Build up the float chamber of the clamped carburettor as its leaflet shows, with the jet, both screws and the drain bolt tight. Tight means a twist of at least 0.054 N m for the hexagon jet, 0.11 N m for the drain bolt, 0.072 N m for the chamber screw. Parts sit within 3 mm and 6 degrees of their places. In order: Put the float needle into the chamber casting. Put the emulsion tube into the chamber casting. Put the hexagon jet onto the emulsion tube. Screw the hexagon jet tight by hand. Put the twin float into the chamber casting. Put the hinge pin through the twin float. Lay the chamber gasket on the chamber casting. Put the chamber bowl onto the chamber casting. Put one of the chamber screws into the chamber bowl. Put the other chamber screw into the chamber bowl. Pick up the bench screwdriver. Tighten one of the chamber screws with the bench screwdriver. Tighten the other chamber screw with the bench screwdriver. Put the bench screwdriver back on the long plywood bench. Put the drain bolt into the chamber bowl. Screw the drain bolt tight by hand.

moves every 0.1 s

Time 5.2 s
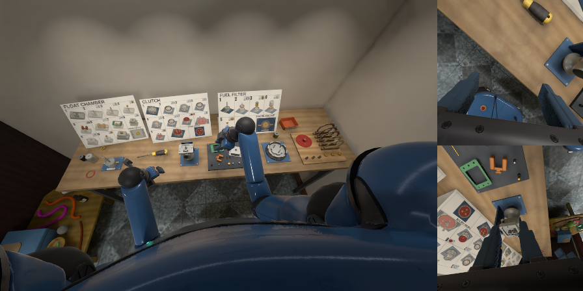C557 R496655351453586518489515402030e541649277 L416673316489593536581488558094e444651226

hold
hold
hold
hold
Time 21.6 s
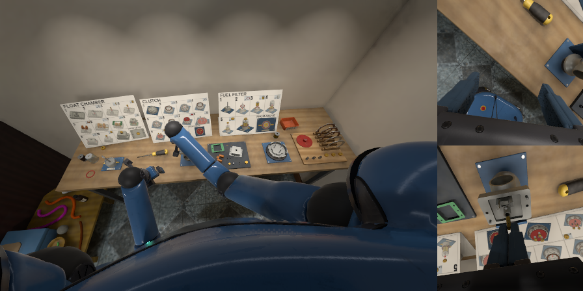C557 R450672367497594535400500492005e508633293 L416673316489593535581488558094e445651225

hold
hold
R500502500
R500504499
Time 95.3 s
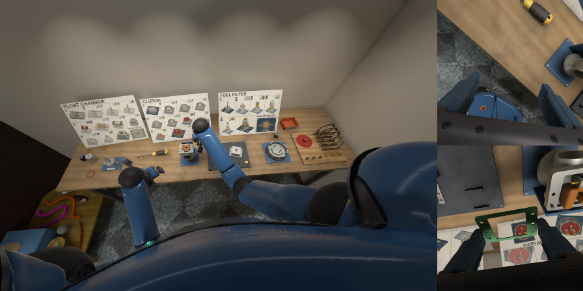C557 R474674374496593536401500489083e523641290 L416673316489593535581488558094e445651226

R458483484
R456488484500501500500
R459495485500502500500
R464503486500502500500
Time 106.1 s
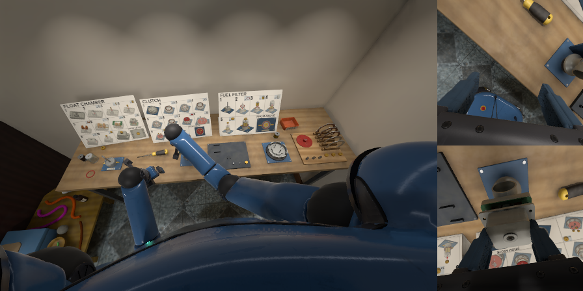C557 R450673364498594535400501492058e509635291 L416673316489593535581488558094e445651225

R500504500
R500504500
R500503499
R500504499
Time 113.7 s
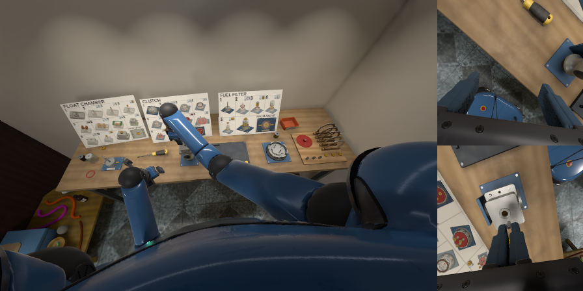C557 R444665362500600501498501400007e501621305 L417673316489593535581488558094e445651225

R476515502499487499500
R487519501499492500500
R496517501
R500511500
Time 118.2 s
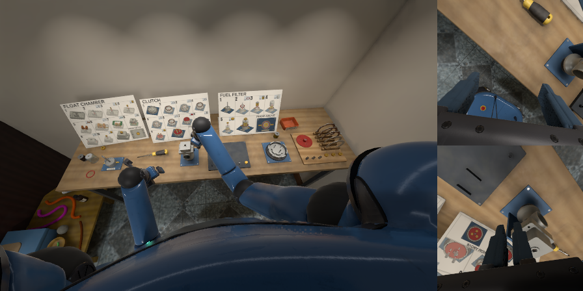C557 R474671361484596523444510418017e524642288 L416673316489593536581487558094e445651226

R550515497500518503500
R550516496498518502500
R549517496497518501500
R549519496495518499500
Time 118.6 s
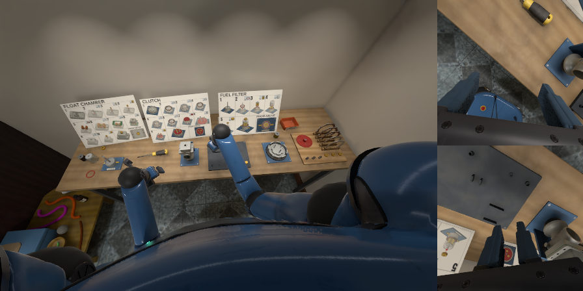C557 R496678359487596524423506436023e536647279 L416673316489593536581487558094e445651226

R549521495492519498500
R549522494490520497503
R548523493489521497500
R546525494488522497500
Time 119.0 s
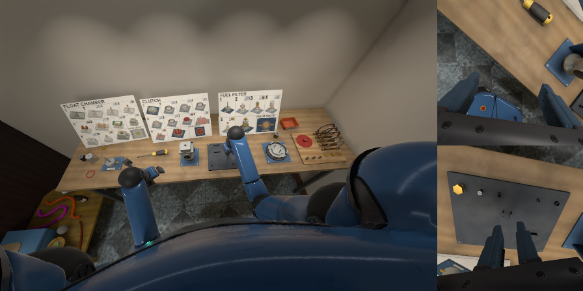C557 R517688357496599511407500462023e541649276 L416673316489593536581487558094e445651226

R541527494489522497500
R535528495492521498500
R525524496495516499500
R514519497497510499500
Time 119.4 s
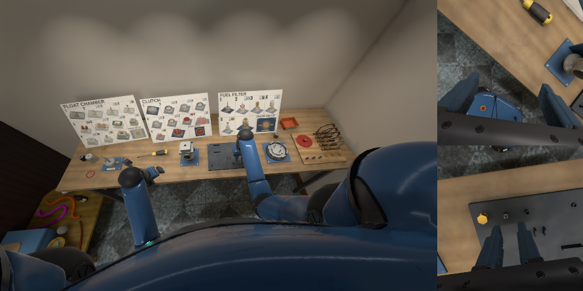C557 R530699355499600500401499489026e544649276 L416673316489593535581488558094e445651225

R506511499499505499500
hold
R500500500
hold
R500500500500501500500
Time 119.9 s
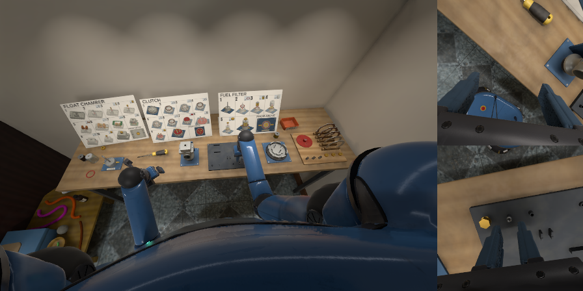C557 R531701355500600499400500492026e545649276 L416673316489593535581488558094e445651226

R500500500500506500500
R500500499500512500500
R501500499500515500500
R501500499500517500500
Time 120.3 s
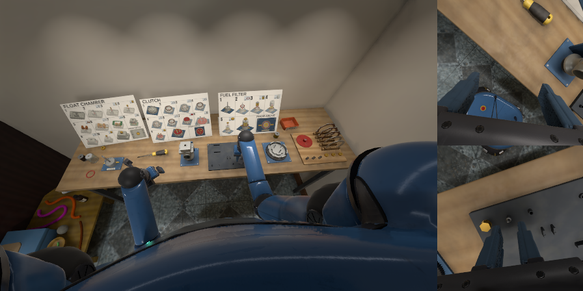C557 R532701354500600499400500507026e544649276 L416673316489593535581488558094e445651226

R501500499500517500500
R501500499500517500500
R502500499500517500500
R501500499500517500497
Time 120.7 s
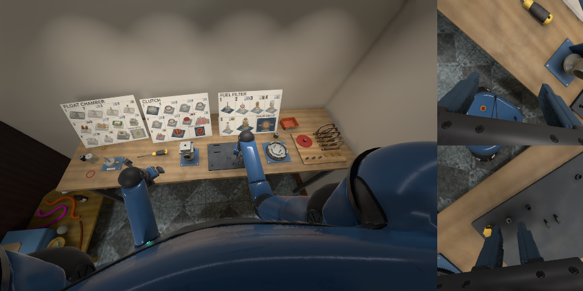C557 R532702354500600499406500533026e545649276 L416673316489593535581488558094e445651226

R501501499500518500500
R501501499501518500500
R501500499500517500500
R501500499500517500500
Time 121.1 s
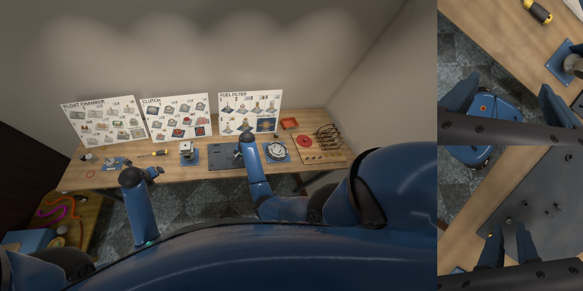C557 R532702353500600500418500557023e545649275 L416673316489593536581488558094e445651226

R502500499500517500500
R502500499500517500500
R501500499500517500500
R501501499500517500500
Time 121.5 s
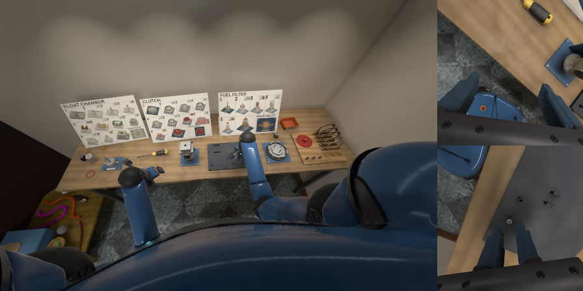C557 R533702353500600500436500577023e545649274 L416673316489593535581488558094e445651226

R501501499500517500500
R501500499500517500500
R501500499500517500500
R501500499500517500500
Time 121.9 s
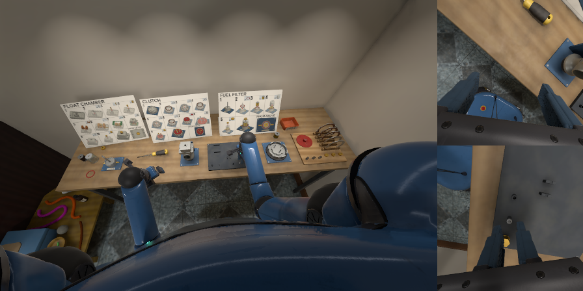C557 R534702353500600500458500591023e545649274 L416673316489593535581488558094e445651226

R501500499500517500500
R501501498500517500500
R501502498500517500500
R501504499500516500500
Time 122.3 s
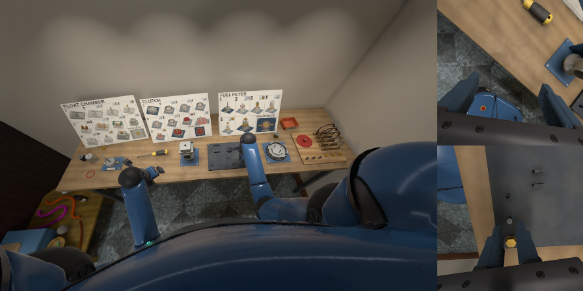C557 R534703352500600500483500599023e545650273 L416673316489593535581488558094e445651226

R501508500500510500500
R500513500
R500510500
hold
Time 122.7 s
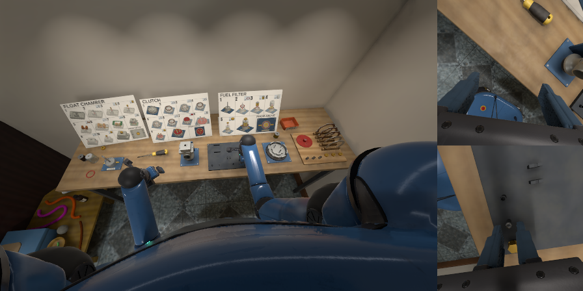C557 R534707352500600500492500600023e545650273 L416673316489593536581488558094e445651226

hold
R500500499500500500477
hold
hold
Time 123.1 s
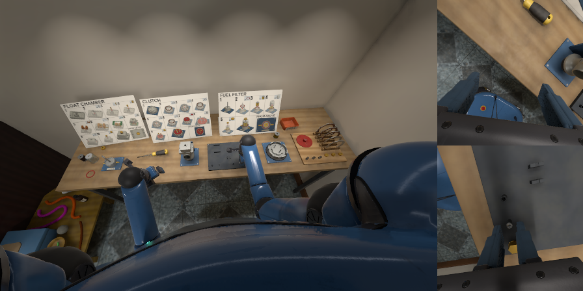C557 R534707352500600500492500600022e545650273 L416673316489593536581488558094e445651226

hold
hold
hold
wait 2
R500491500
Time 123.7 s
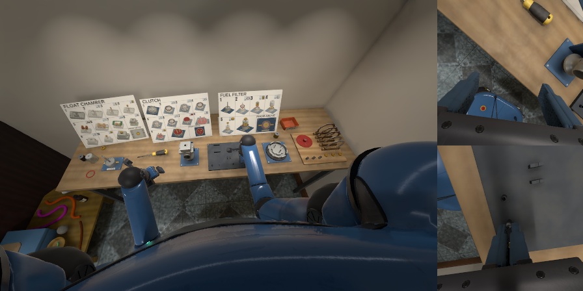C557 R534707352500600500492500600008e545650273 L416673316489593536581488558094e445651226

R499482501
R496476501
R490474501501500500500
R478471504503500500500
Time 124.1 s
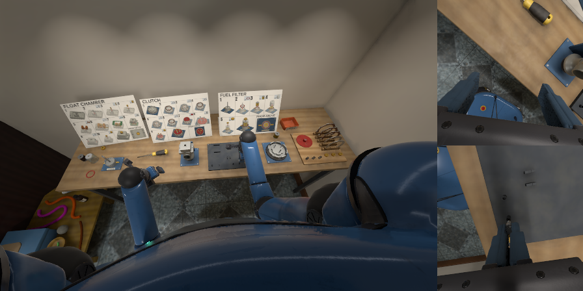C557 R532698352500600501492499600008e545649274 L416673316489593535581488558094e445651226

R467469506504500501500
R459470508504500502500
R455472509503500502500
R454474509503500502500
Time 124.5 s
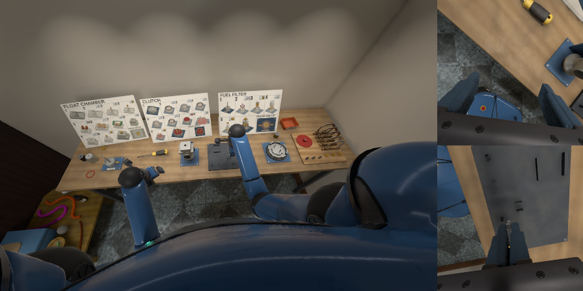C557 R515685356498600507492493599008e540648279 L416673316489593535581488558094e445651226

R453476508502500502500
R452478508501500502500
R452479508
R451480507498500501500
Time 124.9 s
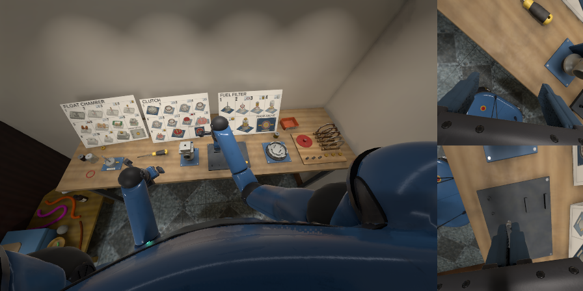C557 R494675360496600509492491599008e531644288 L416673316489593535581488558094e445651226

R451482507497500500500
R451484508496500499500
R451487507496500498500
R455494506496500498500
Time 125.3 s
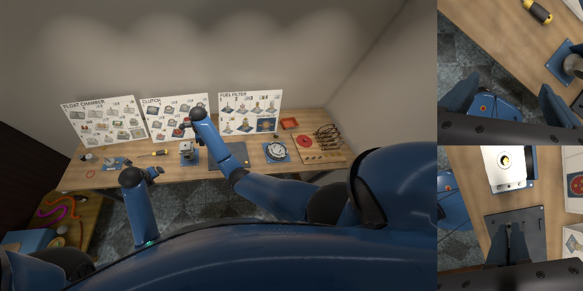C557 R475668362498600504492496600008e517634299 L416673316489593535581488558094e445651225

R463503505497500498500
R478511503
R493515501
R500511500
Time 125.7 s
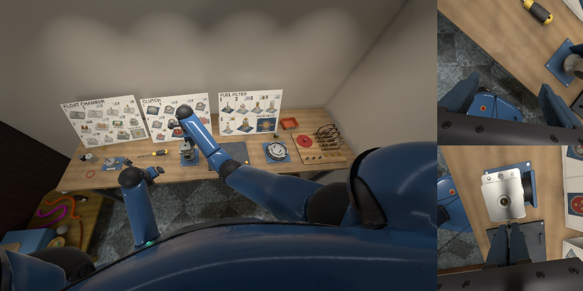C557 R462672364501600500492500600008e511629303 L417673316489593535581488558094e445651225

hold
hold
hold
R500506500
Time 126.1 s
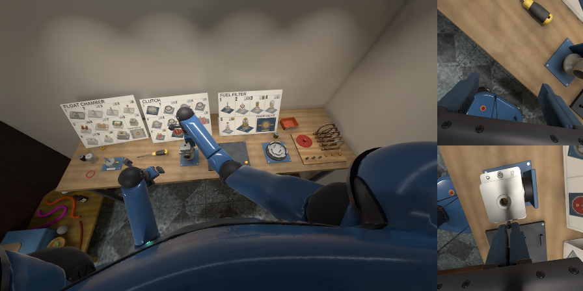C557 R462673364500600500492500600008e511629303 L416673316489593535581488558094e445651226

R500510500
R501508500
hold
hold
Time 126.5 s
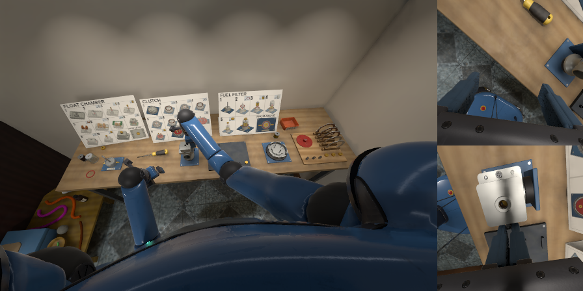C557 R462676364500600500492500600008e511629302 L416673316489593535581488558094e445651225

hold
hold
R500501500
R500503500
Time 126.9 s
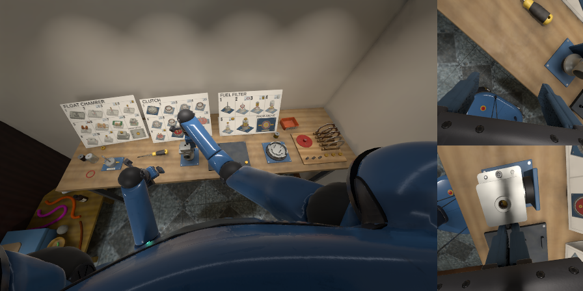C557 R462676364500600500492500600008e511629302 L416673316489593536581488558094e445651226

R500504500
R500504499
R500504499
R500504500
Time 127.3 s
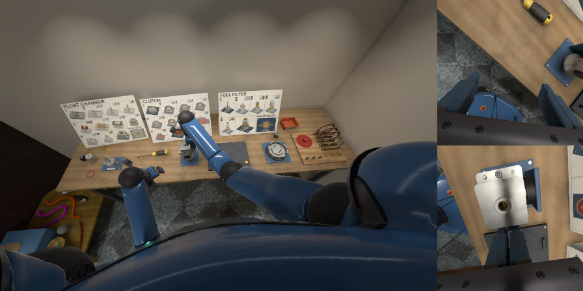C557 R462678364500600500492500600008e511630302 L416673316489593535581488558094e445651226

R500504500
R500503500
R500502500
hold
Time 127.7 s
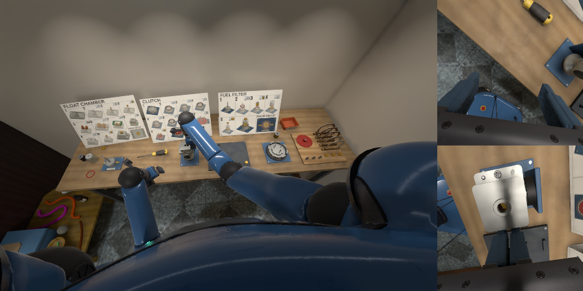C557 R462680364500600500492500600008e511630302 L416673316489593535581488558094e445651225

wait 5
R500498499
hold
hold
hold
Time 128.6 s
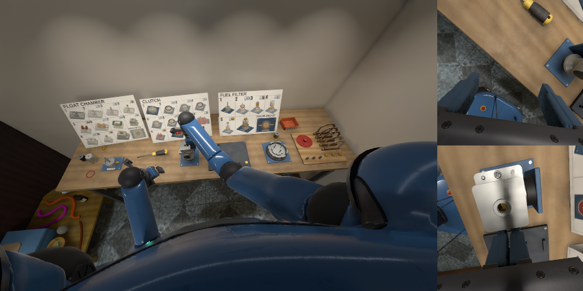C557 R462679364500600500492500600008e511630302 L416673316489593535581488558094e445651225

R500499499500500500514
R501500500499500500506
hold
R500500500500500500500
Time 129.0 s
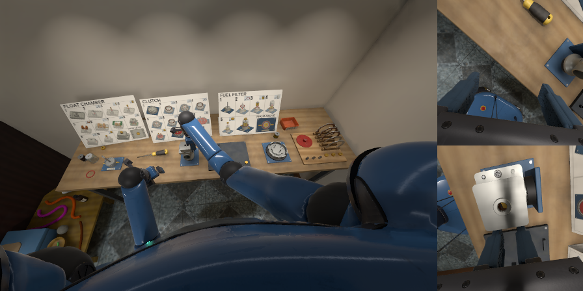C557 R462679364500600500492500600019e511629302 L416673316489593536581488558094e445651225

hold
hold
hold
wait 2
R500497500 L500497500
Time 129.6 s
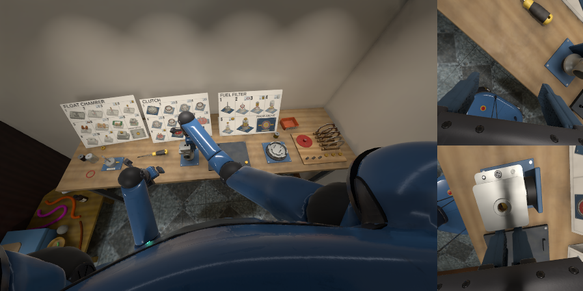C557 R462679364500600500492500600014e511630302 L416673316489593535581488558094e445651225

R500491500e500491500 L500491500e500491500
R500483500e500482500 L500483500e500482500
R500477499e500478500 L500478500e500478500
R501477499e500479500 L500477499e500479500
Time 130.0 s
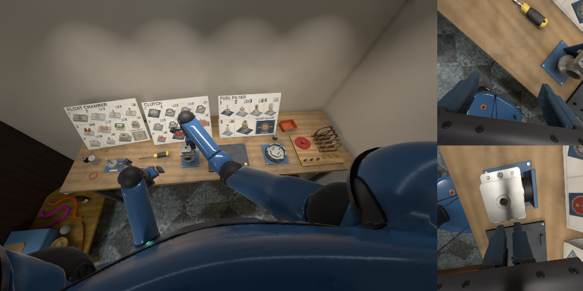C557 R462678364500600500492500600014e511631302 L416672316489593536581488558094e445652226

R500480500e500480500 L500479499e500479500
R500487500e500484500 L500486500e500483498
R500494500
hold
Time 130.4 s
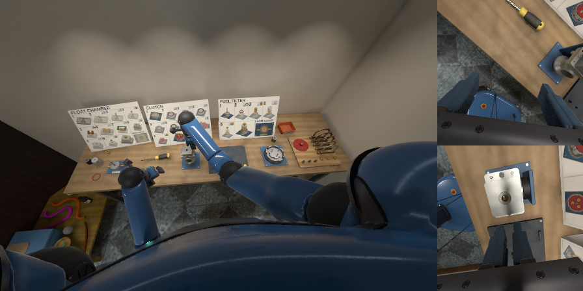C557 R462679364500600500492500600014e511629302 L416673316489593535581488558094e445651226

R500500500
hold
hold
R508495499503501503500 L494499501500493498500
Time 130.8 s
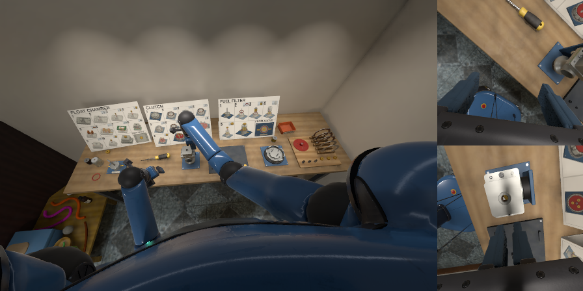C557 R462679364500600500493499600014e511630302 L416673316489593535580487559094e445651226

R517490499507503506500 L486499503500486496500
R527485495510504508500 L479499504500480494500
R534479491513505509500 L474499504500475493500
R538474486513505509500 L470498504501471493500
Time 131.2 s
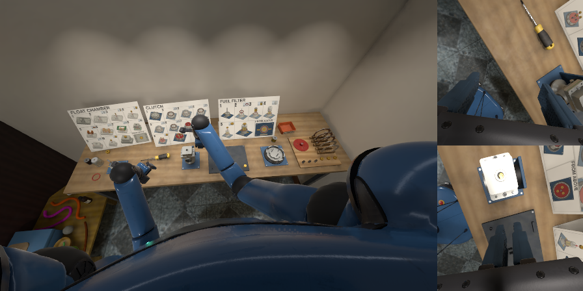C557 R475671361488598518500482598014e523640291 L406673318487594531554480582094e443651232

R538471482513505509500 L468498503501470493500
R536469478512504508500 L467497501501470492500
R535469476511504507500 L466496500501470492500
R533469476511504506500 L466496499501470493500
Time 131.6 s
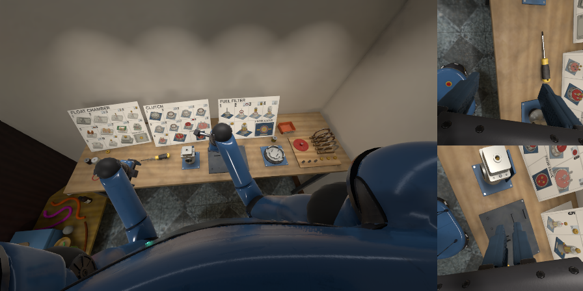C557 R490658352478591536509465593014e536648276 L391672319485595526510475596094e438651241

R529471477510504505500 L466495498501470494477
R523477480507503504500 L468494496501471494500
R517484485504502502500 L470494495501473494460
R509491493502501501500 L475496495501478495460
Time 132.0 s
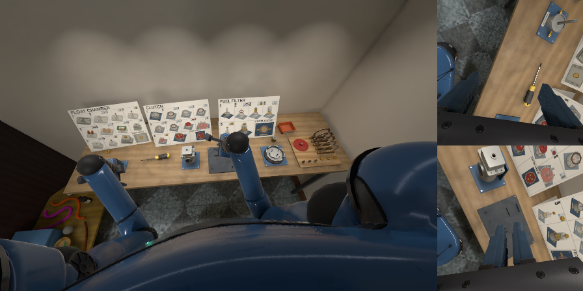C557 R499649344475585545515457589014e543651265 L377669317484596521466474591094e431650248

L482497497501484497460
R500500500 L490498499500492499500
L497499500500498500463
hold
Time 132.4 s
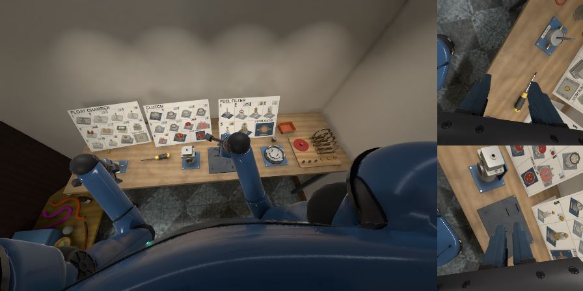C557 R499648344474585546515457589014e544651264 L374669317484597520456475586052e429649250

hold
hold
hold
hold
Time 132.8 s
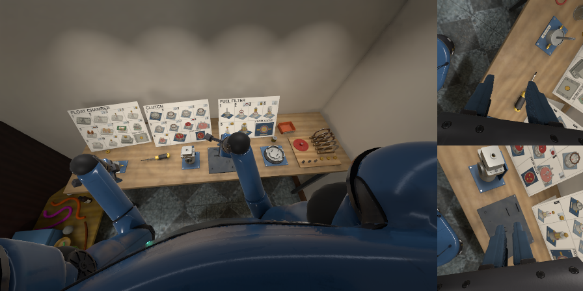C557 R499648344474585546515457589014e543651264 L374669317484597520457474586051e429649250

hold
hold
R500500500
hold
R500500500
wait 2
R500500500 B500501496
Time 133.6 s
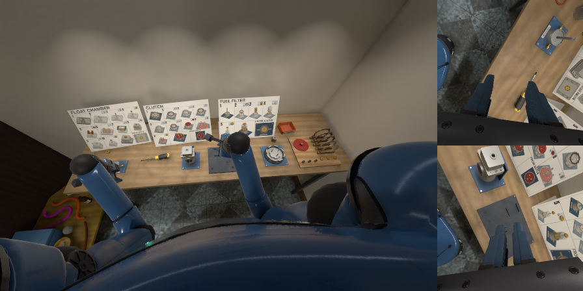C557 R499649344474585546515457589014e543651264 L374669317484597520457474586051e429649250

B502505483
B504511465
B506515451
B507517442
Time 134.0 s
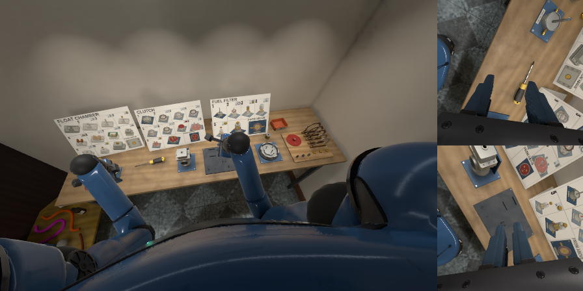C557 R499649344474585546515457589014e543651265 L374669317483596520457474586051e428649250

B508518439
B507517442
L501499500 B506514451
B504510465
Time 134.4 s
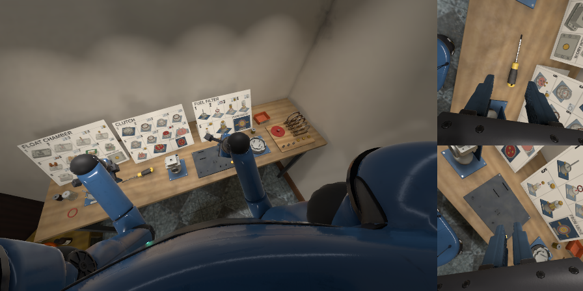C557 R500649344475585546515457589014e544651264 L374669317484597520457475586051e430649250

B502505483
hold
hold
hold
